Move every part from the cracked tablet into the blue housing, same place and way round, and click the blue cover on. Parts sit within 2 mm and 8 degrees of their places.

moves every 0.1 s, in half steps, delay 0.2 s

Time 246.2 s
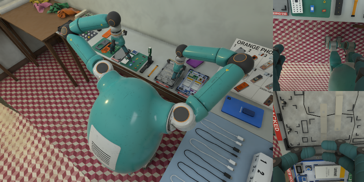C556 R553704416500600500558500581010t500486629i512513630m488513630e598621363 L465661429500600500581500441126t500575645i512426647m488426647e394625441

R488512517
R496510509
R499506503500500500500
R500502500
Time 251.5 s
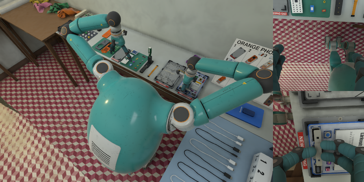C556 R567705389500600502558499582006t500488630i512511631m488511630e613621333 L465661428500600500581499441126t500575645i512426647m488426647e394625441

R504504494
hold
hold
hold
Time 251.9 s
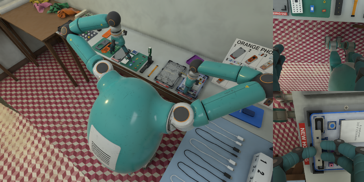C556 R569706386500600501558499582006t500488630i512511631m488511630e613621332 L465661429500600500581499441126t500575645i512426647m488426647e394625441

R499504503
R499506503498502501500
R501508502
R500508500
hold
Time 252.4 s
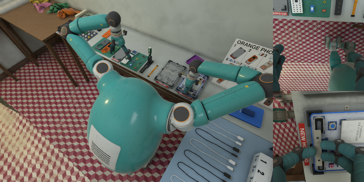C556 R569707386500600500559500581006t500488630i512511631m488511630e613622333 L465661429500600500581499441126t500575645i512426647m488426647e394625441

hold
hold
hold
R500500500t500504498i500497499m500498499
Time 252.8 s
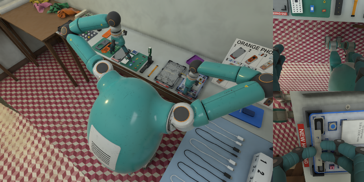C556 R569708386500600500559500581006t500488630i512511631m488511630e614622333 L465661429500600500581499441126t500575645i512426647m488426647e394625441

Rt500501500i500499500m500499500
Rt500499500i500501500m500501500
Rt500498500i500502500m500502500
hold
hold
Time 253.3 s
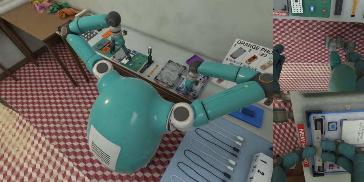C556 R569708386500600500559500581007t500488630i512511631m488511631e614622333 L465661429500600500581499441126t500575645i512426647m488426647e394625441

hold
R500496500
R500494500
R500490500
R500490500
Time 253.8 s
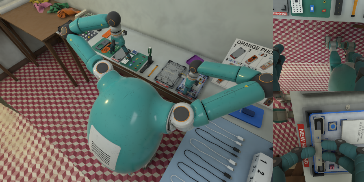C556 R569707386500600500559500581010t500486630i512513631m488513631e613622332 L465661429500600500581499441126t500575645i512426647m488426647e394625441

hold
hold
hold
R496494509
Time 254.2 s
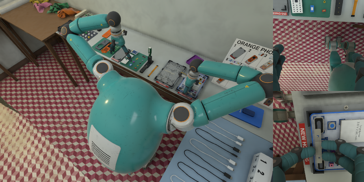C556 R569706386500600500559500581010t500486630i512513631m488513631e613621332 L465661429500600500581499441126t500575645i512426647m488426647e394625441

R490488521
R482488536
R474490551e480488553
R466494566e470488569
R462498575
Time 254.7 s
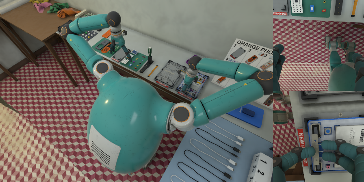C556 R566704392500600500559500581010t500486630i512513631m488513631e611620340 L465661428500600500581500441126t500575645i512426647m488426647e394625441

R461502578
R461500578
R459500579
R461500578502498499500
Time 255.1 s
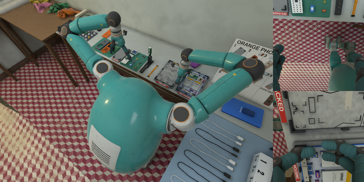C556 R558703409500600500559500581010t500486630i512513631m488513631e603620357 L465661429500600500581500441126t500575645i512426647m488426647e394625441

R465504572e452508560
R467506564
R474510551
R482514536
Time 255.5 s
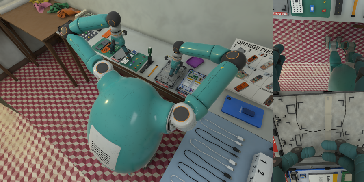C556 R550704425500600500558500582010t500486630i512513631m488513631e592623370 L465661429500600500581500441126t500575645i512426647m488426647e394625441

R489512519
R496510509
R499506503
hold
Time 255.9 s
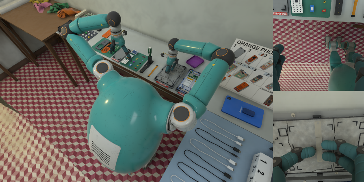C556 R546706432500600500558500581010t500486630i512513631m488513631e589626375 L465661429500600500581500441126t500575645i512426647m488426647e394625441

hold
R502506499
R502510499
R502512499
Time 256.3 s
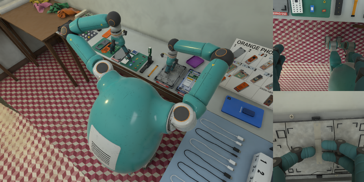C556 R546707432500600501558500582010t500486630i512513631m488513631e589626375 L465661429500600500581499441126t500575645i512426647m488426647e394625441

R500510500
hold
R500502500
hold
